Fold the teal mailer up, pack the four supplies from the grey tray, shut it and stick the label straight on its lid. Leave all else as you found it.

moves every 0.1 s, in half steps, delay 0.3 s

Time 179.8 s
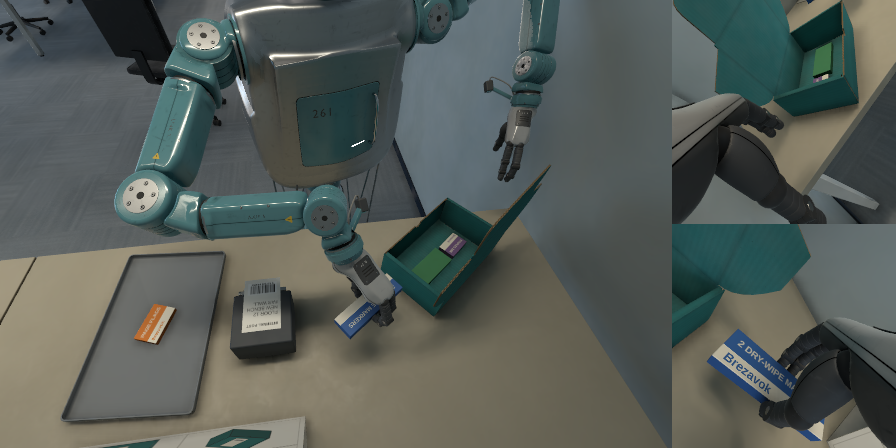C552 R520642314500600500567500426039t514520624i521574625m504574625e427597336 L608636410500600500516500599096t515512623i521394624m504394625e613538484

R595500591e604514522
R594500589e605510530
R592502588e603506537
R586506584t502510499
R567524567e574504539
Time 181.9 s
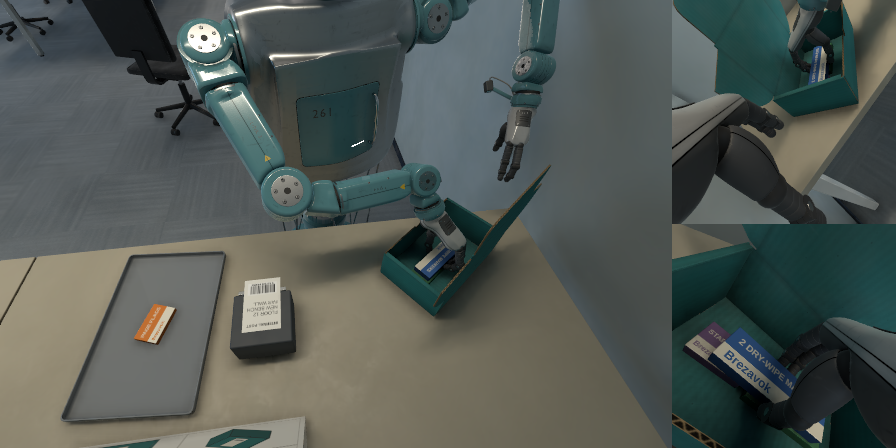C552 R565664354500600500569500427044t514517624i521576625m504576626e477609353 L608636410500600500516500599096t515512623i521394624m504394625e613538484

hold
hold
R500480500
R498456501
R496428495
R490410489500498500500t500498500i500503500m500502500e496454465
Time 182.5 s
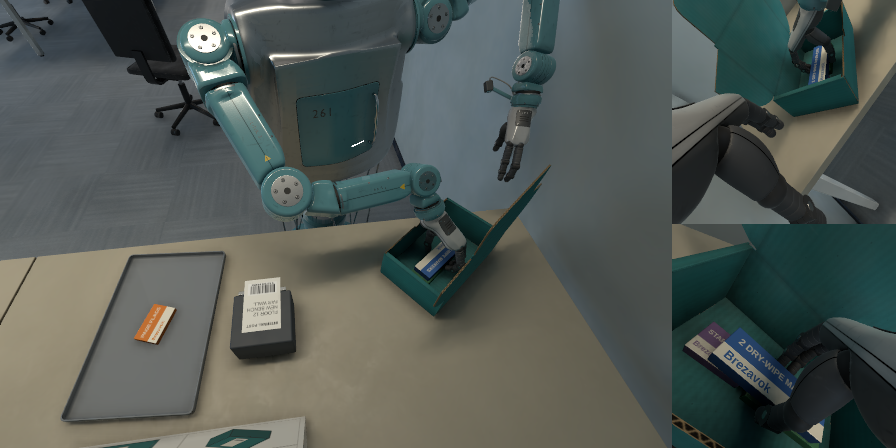C552 R565663354500600500569500427052t515513624i521580625m504580626e477609353 L608636410500600500516500599096t515512623i521394624m504394625e613538484

R468422469500496500500t500492500i500508500m500508500e472452453
R445448448500494500500t500490500i500510500m500510500e442468451
R425474427500492500500e415482452
R412492417500490500500t500496500e396488455
R408500412501488502500e389488464
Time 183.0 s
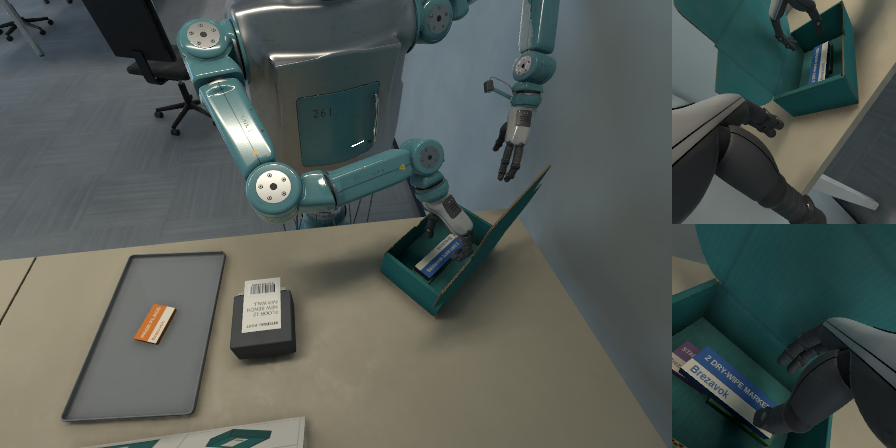C552 R560644349501600500570500429061t515509625i521585626m504585626e474601345 L608636410500600500516500599096t515512623i521394624m504394625e613538484

R408500410501488502500e390484474
R408500410500490500500e392480484
R405502413500490500500e397478491
R400500426500488500500e397476499
R393498441500488500500
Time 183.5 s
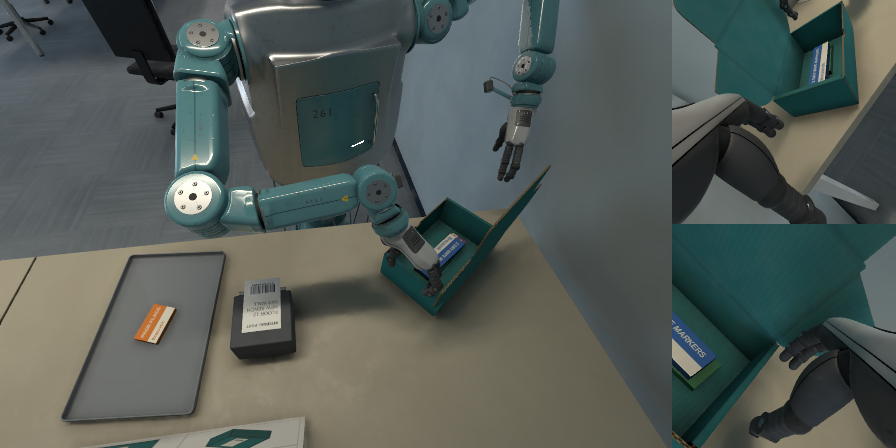C552 R536642327500600500577500436072t515503625i521590625m504590626e447596335 L608636410500600500516500599096t515512623i521394624m504394625e613538484

R385496465500488500500
R376496488501488502500
R372496498501486502500
R371496502500486500500
R369496503500486500500
